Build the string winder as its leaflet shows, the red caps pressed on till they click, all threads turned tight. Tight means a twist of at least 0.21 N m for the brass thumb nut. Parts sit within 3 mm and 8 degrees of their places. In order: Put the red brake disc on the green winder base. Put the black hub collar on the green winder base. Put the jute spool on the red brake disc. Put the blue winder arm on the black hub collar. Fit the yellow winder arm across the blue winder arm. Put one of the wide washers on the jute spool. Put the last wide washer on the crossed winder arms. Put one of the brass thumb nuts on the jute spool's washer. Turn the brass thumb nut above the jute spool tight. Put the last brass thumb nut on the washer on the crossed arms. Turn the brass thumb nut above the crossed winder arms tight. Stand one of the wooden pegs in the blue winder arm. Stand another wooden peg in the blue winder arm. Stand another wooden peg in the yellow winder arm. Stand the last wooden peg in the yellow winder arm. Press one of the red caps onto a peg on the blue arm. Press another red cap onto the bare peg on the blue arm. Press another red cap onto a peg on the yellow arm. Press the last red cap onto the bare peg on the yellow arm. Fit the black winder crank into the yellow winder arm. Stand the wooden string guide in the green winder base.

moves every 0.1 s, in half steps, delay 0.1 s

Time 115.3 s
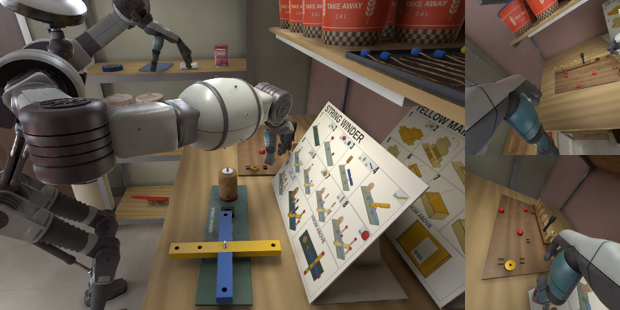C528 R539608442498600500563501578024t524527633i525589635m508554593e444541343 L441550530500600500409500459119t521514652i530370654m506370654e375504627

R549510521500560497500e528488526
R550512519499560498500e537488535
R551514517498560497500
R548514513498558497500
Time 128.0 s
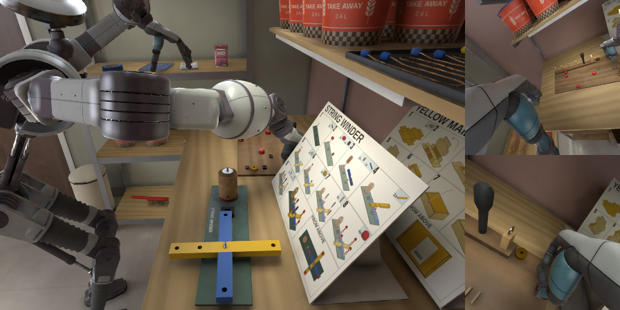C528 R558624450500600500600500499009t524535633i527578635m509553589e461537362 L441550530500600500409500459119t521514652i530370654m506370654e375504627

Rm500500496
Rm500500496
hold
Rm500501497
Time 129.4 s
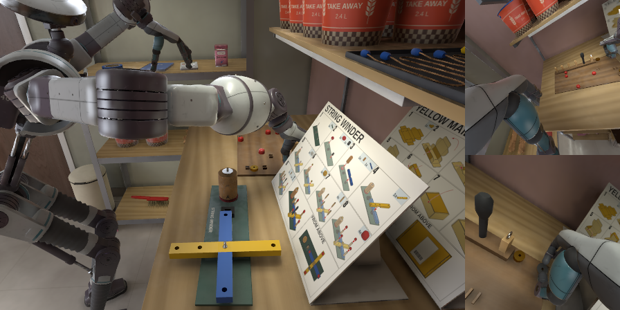C528 R557619450500600500600500499010t524535633i526577635m509554581e459535360 L441550530500600500409500459119t521514652i530370654m506370654e375504628

R432440484500498500500
R411438473500496500500
R398440460
R395450445500496503500
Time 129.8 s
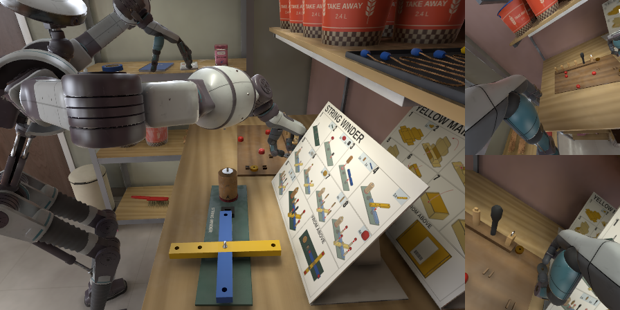C528 R541606445501600500600499501010t524535633i526577635m509554581e446536346 L441550530500600500409500459119t521514652i530370654m506370654e375504628

R398458432
R410470415500498503500
R426478400
R442488385
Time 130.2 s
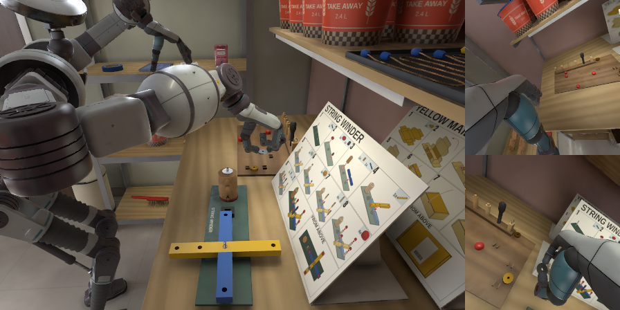C528 R521598429501600501600499503010t524535633i526577635m509554581e425550330 L441550530500600500409500459119t521514652i530370654m506370654e375504628

R455494378500502503500e392582452
R461502374
R464506371
R465508373498504501500
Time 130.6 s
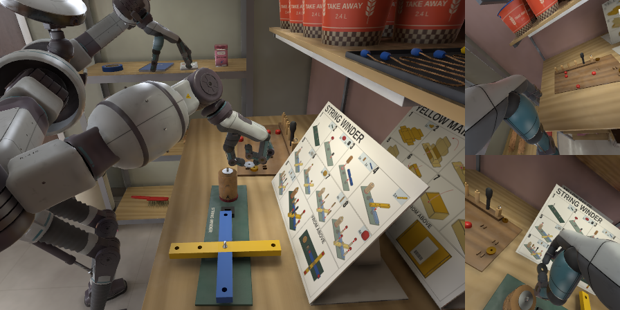C528 R512597404500600501600500502010t524535633i526577635m509554581e401568321 L441550530500600500409500459119t521514652i530370654m506370654e375504628

R462514375e399564487
R459520378498504501500e401558493
R457526382e406554499
R462532395e420546504
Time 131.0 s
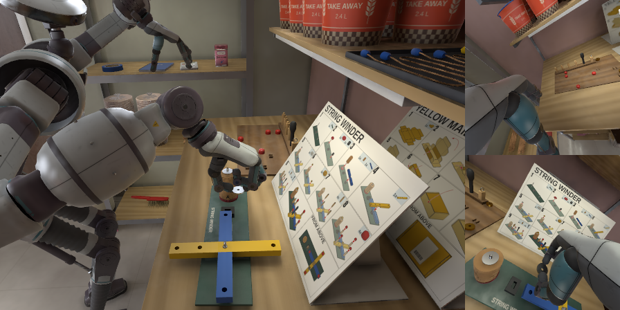C528 R504600377500600501600500500010t524535633i526577635m509554581e380581319 L441550530500600500409500459119t521514652i530370654m506370654e375504628

R471536409498502501500e431536505
R478534429e448524505
R487530447
R492522466
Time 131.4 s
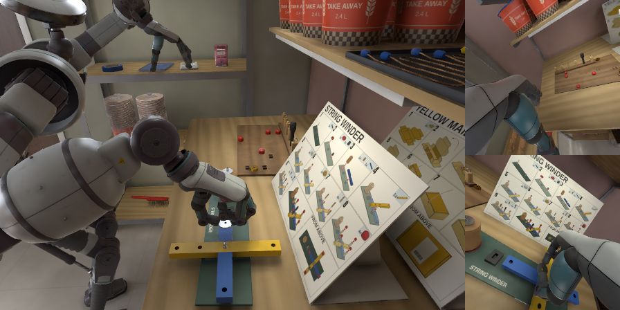C528 R498607359500600501600500499010t524535633i526577635m509554581e368588320 L441550530500600500409500459119t521514652i530370654m506370654e375504628

R496516478
R497508490
hold
R500500500
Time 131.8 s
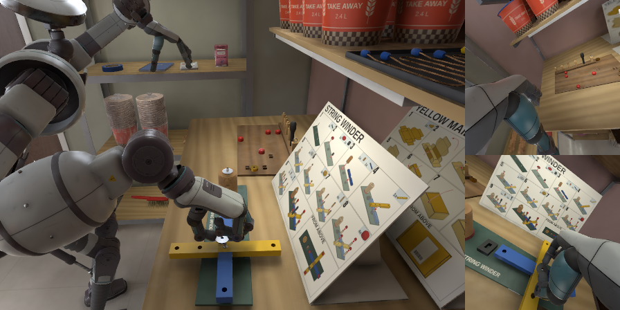C528 R497610355500600500600500499010t524535633i526577635m509554581e366589320 L441550530500600500409500459119t521514652i530370654m506370654e375504627

hold
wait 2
R503500500
R504502499
R504506499
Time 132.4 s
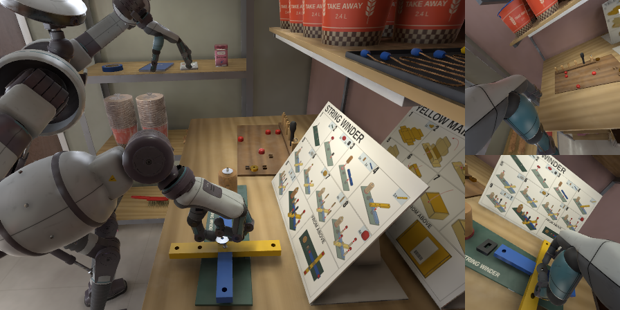C528 R497610355500600500600500499010t524535633i526577635m509554581e366589320 L441550530500600500409500459119t521514652i530370654m506370654e375504627

R504508499
R504508499
R502510499
R500500500
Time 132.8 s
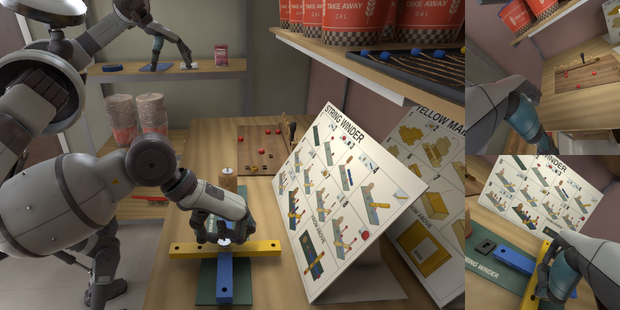C528 R498611355500600500600500499010t524535633i526577635m509554581e367589320 L441550530500600500409500459119t521514652i530370654m506370654e375504627

hold
hold
hold
hold
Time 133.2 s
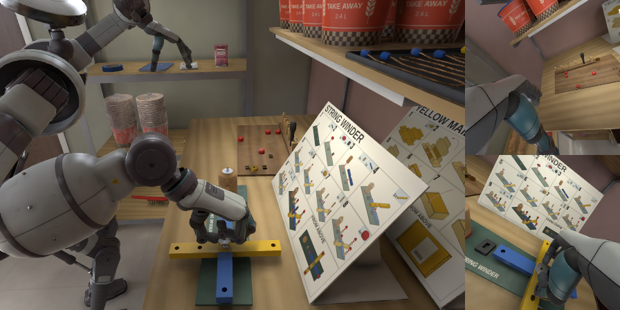C528 R498611355500600500600500499010t524535633i526577635m509554581e367589320 L441550530500600500409500459119t521514652i530370654m506370654e375504627

hold
R499500498
R500498497
R500498497
R502498496
hold
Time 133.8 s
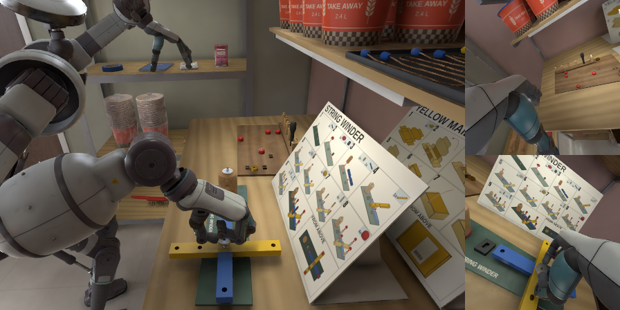C528 R498611354500600500600500499010t524535633i526577635m509554581e367589320 L441550530500600500409500459119t521514652i530370654m506370654e375504627

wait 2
R500502500
R500506500
R500508500
R500510500
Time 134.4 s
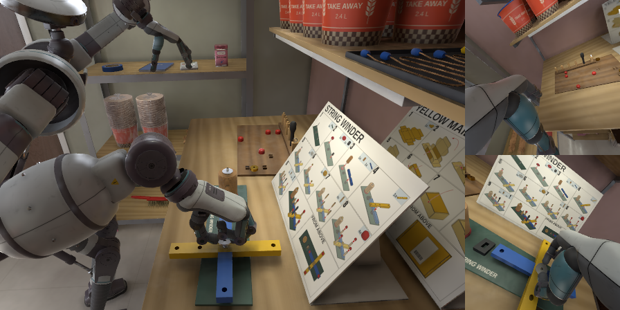C528 R498611354500600500600500499010t524535633i526577635m509554581e367589321 L441550530500600500409500459119t521514652i530370654m506370654e375504627

R500512500
R500512500
R500512500
R500510500
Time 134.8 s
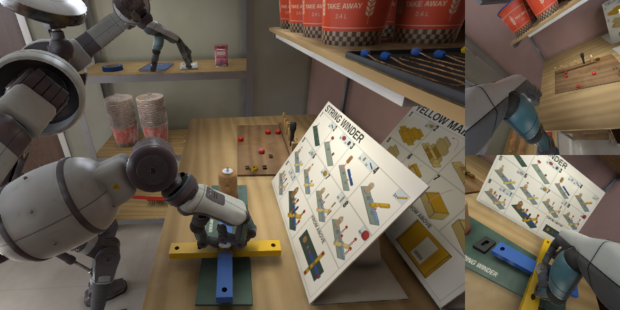C528 R498614354500600500600500499010t524535633i526577635m509554581e366589321 L441550530500600500409500459119t521514652i530370654m506370654e375504627

R500508500
R500500500
hold
hold
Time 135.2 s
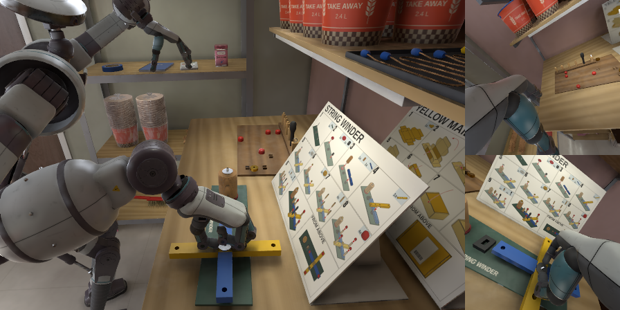C528 R498614354500600500600500499010t524536633i526577635m509554581e366590321 L441550530500600500409500459119t521514652i530370654m506370654e375504627

hold
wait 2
Rt500502499i500497499m500501499
Rt500501500i500499500m500501500
Rt500499500i500501500m500499500
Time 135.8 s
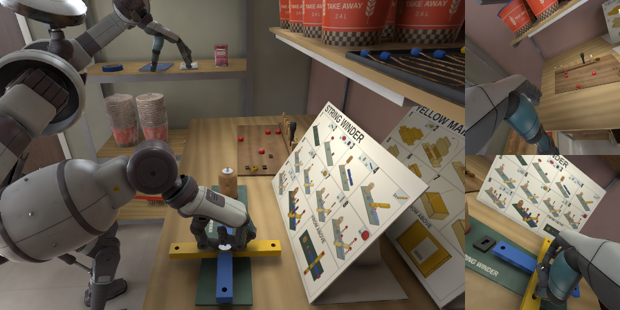C528 R498614354500600500600500499010t524536633i526577635m509555581e366590321 L441550530500600500409500459119t521514652i530370654m506370654e375504627

Rm500499501
Rt500498500i500502500
hold
Rt500496500i499505500m500500504
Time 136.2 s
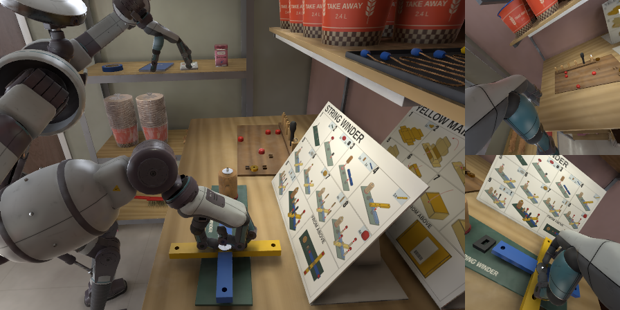C528 R498614354500600500600500499012t524534633i526579635m509554582e366590321 L441550530500600500409500459119t521514652i530370654m506370654e375504627

Rt500495500i499507500m500500507
Rt500496500i499507500m500500508
Rt500499500m500500507
hold
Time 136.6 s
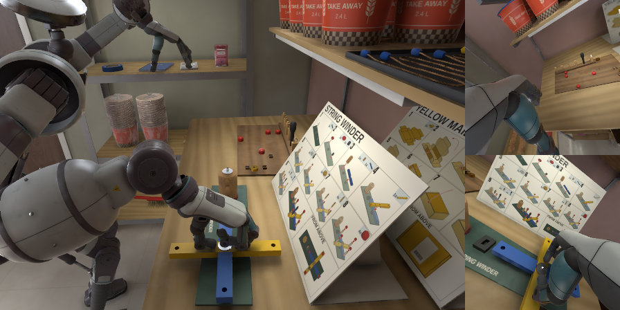C528 R498614354500600500600500499020t524529633i525586635m509554590e366590321 L441550530500600500409500459119t521514652i530370654m506370654e375504627

hold
hold
R500498500m500500501
hold
R500490500
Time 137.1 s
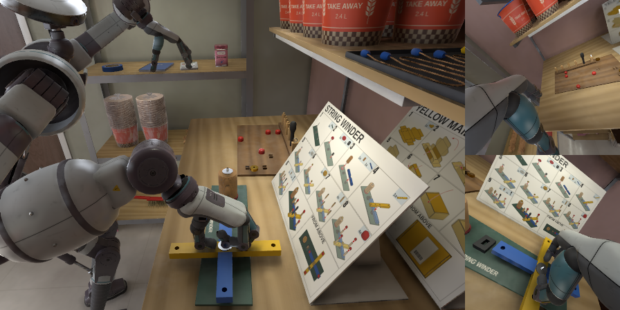C528 R498614354500600500600500499020t524530633i525587635m509554593e366590321 L441550530500600500409500459119t521514652i530370654m506370654e375504627

R501480502
R505472506500498500500
R508470514500496500500
R516470531500490500500
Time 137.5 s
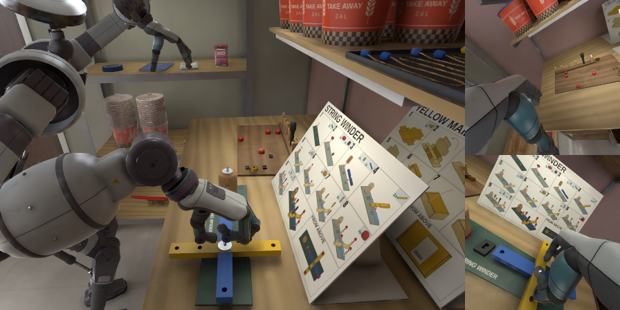C528 R499609355500600500600500500020t524530633i525587635m509554593e368588320 L441550530500600500409500459119t521514652i530370654m506370654e375504627

R526470551500482500500
R532476571500474500500
R535482584500468500500
R536488593500462500500
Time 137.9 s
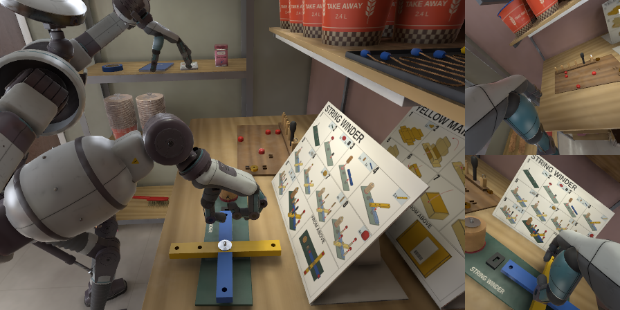C528 R505604369500600500598500518020t524530633i525587635m509554593e379583320 L441550530500600500409500459119t521514652i530370654m506370654e375504627

R536492596500460500500e567458499
R534500597503462500500e566452500
R533504598503462500500
R532506601502462499500
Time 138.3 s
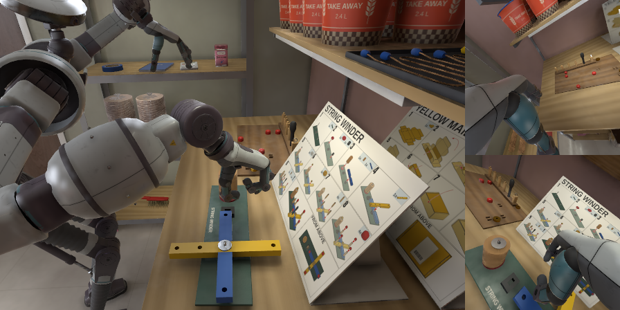C528 R512603390499600500589501545020t524530633i525587635m509554593e394574320 L441550530500600500409500459119t521514652i530370654m506370654e375504627

R532508601502464499500
R529510604500464500500
R526512603500464500500
R522514604503462500500
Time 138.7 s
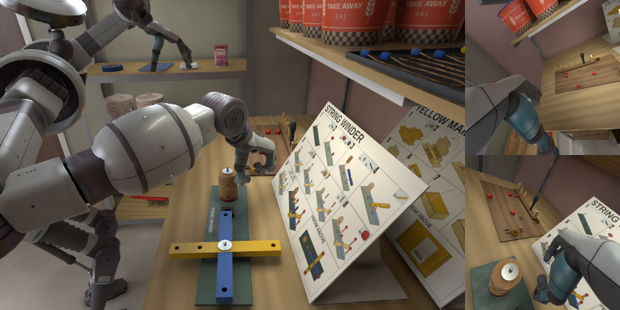C528 R519605412499600499574501567020t524530633i525587635m509554593e412562324 L441550530500600500409500459119t521514652i530370654m506370654e375504627

R516514603503462500500
R511518600502462499500
R505522599502462499500
R501526590503466500500
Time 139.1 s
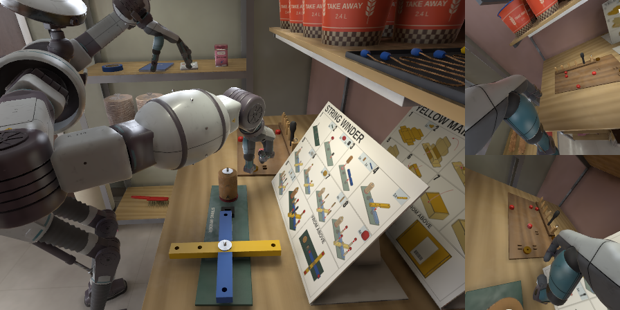C528 R521609433500600499552501585020t524530633i525587635m509554593e428548332 L441550530500600500409500459119t521514652i530370654m506370654e375504627

R498528577503472500500e555464536
R496528561502478499500e544480532
R494528545502484499500
R496520531502490499500
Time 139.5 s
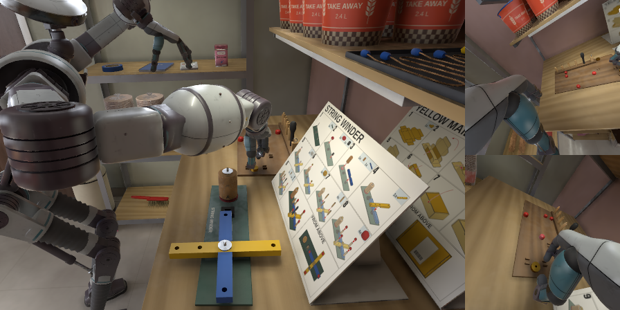C528 R521615447500600500537501593020t524530633i525587635m509554593e438542339 L441550530500600500409500459119t521514652i530370654m506370654e375504627

R496514518
R499506508500498500500
hold
hold
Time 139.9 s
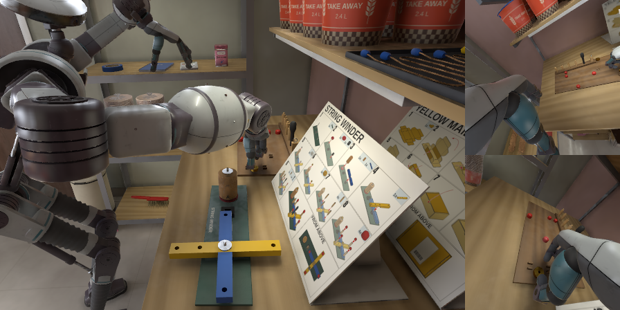C528 R520616450500600500535500594020t524530633i525587635m509554593e440541341 L441550530500600500409500459119t521514652i530370654m506370654e375504627

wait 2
R499510498
R499520498
R500528497
R502530499
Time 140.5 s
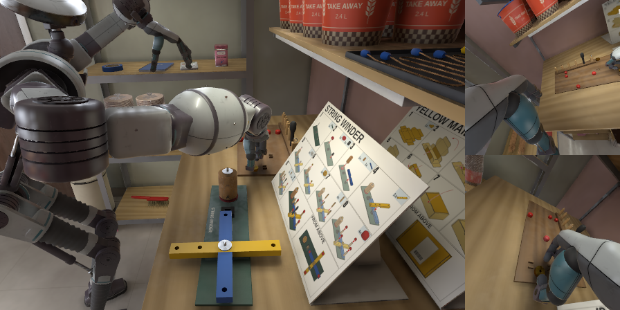C528 R520619449500600500535500594020t524530633i525587635m509554593e441542341 L441550530500600500409500459119t521514652i530370654m506370654e375504627

R500524500
R500516500
hold
R500502500
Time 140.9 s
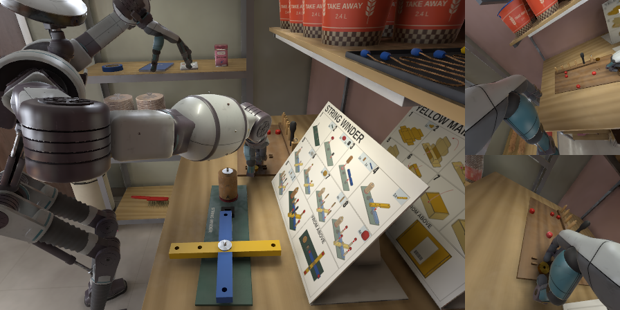C528 R520624449500600500535500594020t524530633i525587635m509554593e441542341 L441550530500600500409500459119t521514652i530370654m506370654e375504627

hold
hold
Rt500503500i500496500
Rt500505500i500495500
hold
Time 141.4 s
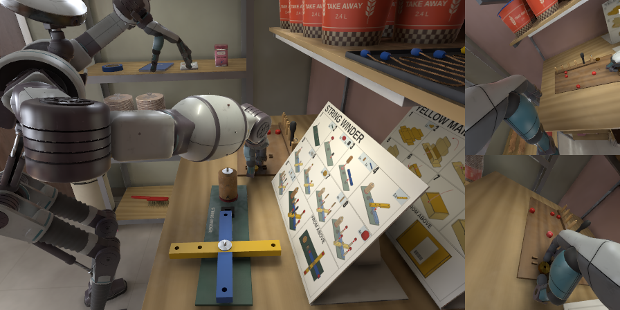C528 R520624449500600500535500594016t524532633i525584635m509554593e441542341 L441550530500600500409500459119t521514652i530370654m506370654e375504627

Ri501495500
Ri501495500
Rt500501500i501495500
Rt500499499i500499499
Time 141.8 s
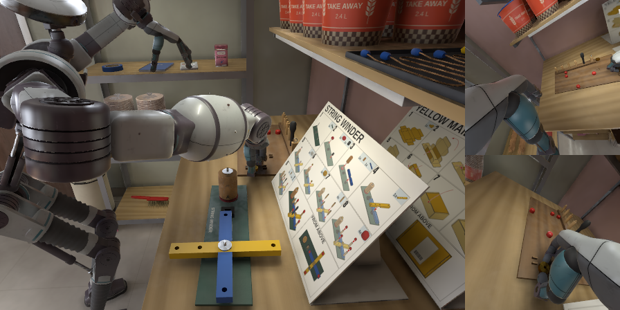C528 R520624449500600500535500594012t524534633i526579636m509554593e441542341 L441550530500600500409500459119t521514652i530370654m506370654e375504627

Rt501502498i500498498m500500497
Rt501505497i500495497m500499496
Rt501505498i501495498
Rt500506499i501493498m500500496
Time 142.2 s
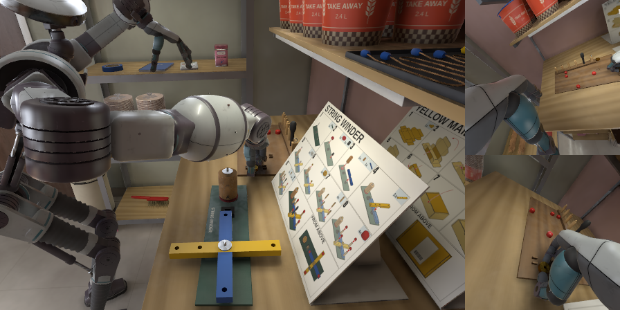C528 R520624449500600500535500594010t525536632i526579635m509553589e441542341 L441550530500600500409500459119t521514652i530370654m506370654e375504627

Rm500500496
Rm500500496
Rm500500496
hold
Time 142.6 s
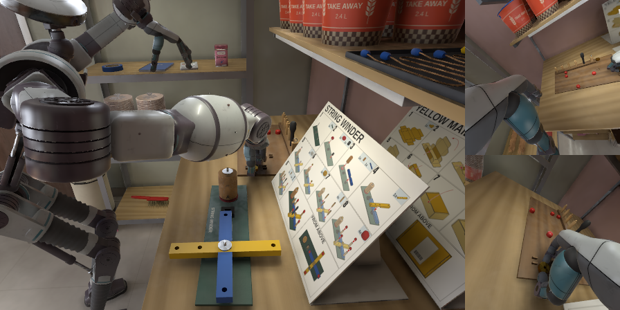C528 R520624449500600500535500594010t524535633i526578635m509553585e441542341 L441550530500600500409500459119t521514652i530370654m506370654e375504627

R500494500t501506498m500500496
R500486500
R498470497500498500500m500501497
R494456489500496500500
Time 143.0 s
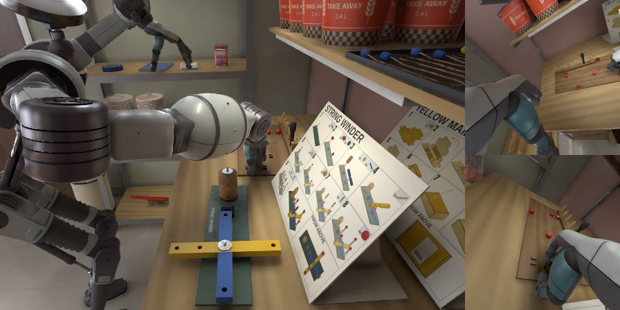C528 R520621449500600500534500594010t525535633i526579635m509554581e441542341 L441550530500600500409500459119t521514652i530370654m506370654e375504627

R488444474501490502500
R477438457501484502500t500506498m500502498
R467436440500478500500
R457440427498472501500
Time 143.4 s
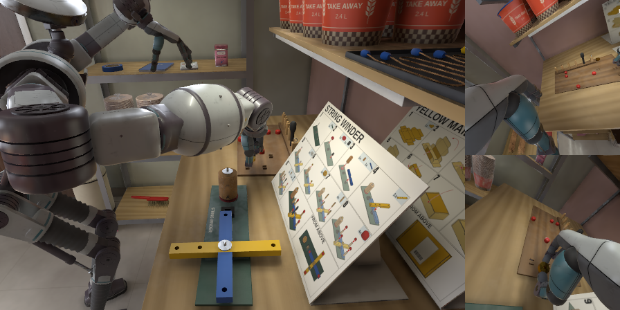C528 R516608441500600500524500597011t524535633i526579635m509556578e433545335 L441550530500600500409500459119t521514652i530370654m506370654e375504628

R453444423498468501500
R452450421498466501500
R454456427500468503500
R457464434500470503500
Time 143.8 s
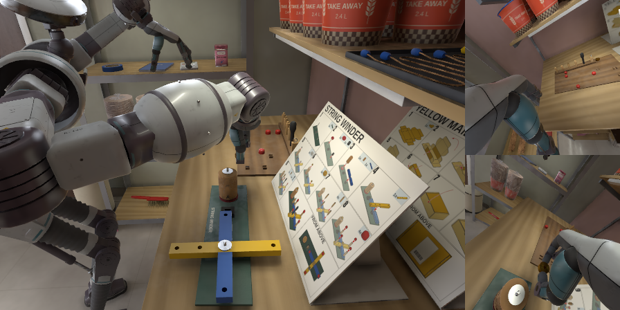C528 R506597425501600501501499600011t524535633i526579635m509556578e422553328 L441550530500600500409500459119t521514652i530370654m506370654e375504628

R463478445498474504500
R469496456497478502500
R478510469497486502500
R488514481498490501500
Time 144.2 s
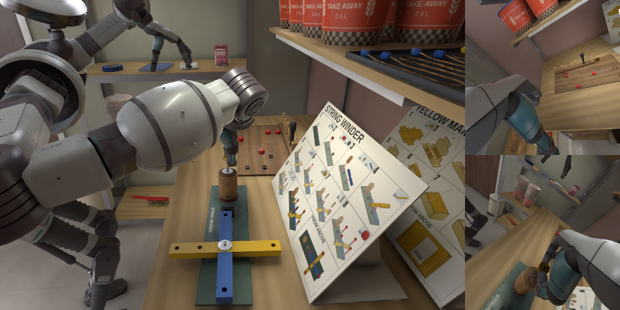C528 R499595415501600500486500599011t524535633i526579635m509556578e417558326 L441550530500600500409500459119t521514652i530370654m506370654e375504628

R495510491
R499506496
hold
R500500500498500501500
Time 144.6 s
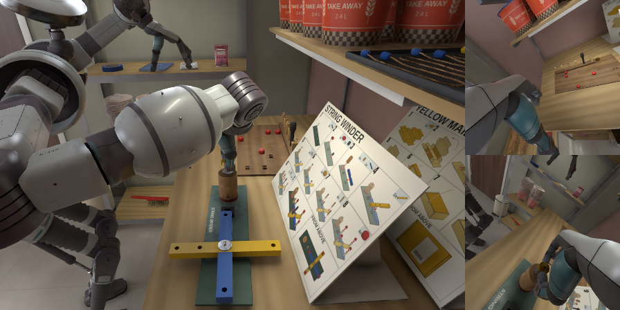C528 R499597413500600500483500599011t524535633i526579635m509556578e416558326 L441550530500600500409500459119t521514652i530370654m506370654e375504627

hold
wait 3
R503502500
R504506502
R504508502
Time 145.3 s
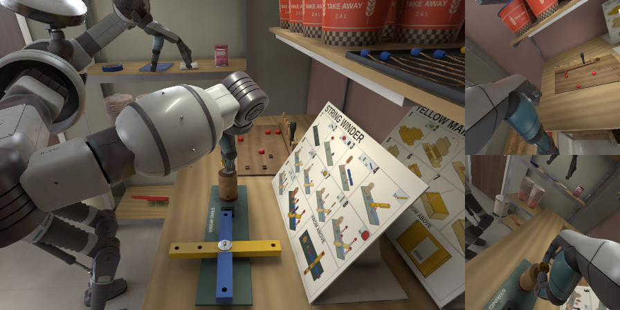C528 R499597414500600499483500599011t524535633i526579635m509556578e417558326 L441550530500600500409500459119t521514652i530370654m506370654e375504627

R503510500
R502510499
R499510498e499496498
R500508500e500494500
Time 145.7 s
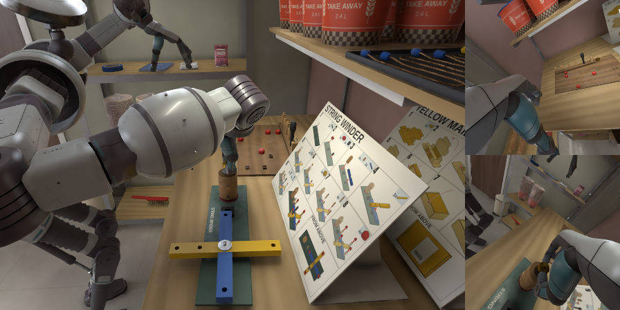C528 R499599414500600499483501599011t524535633i526579635m509556578e417558326 L441550530500600500409500459119t521514652i530370654m506370654e375504627

R500510500
R500508500
R500506500
R500500500
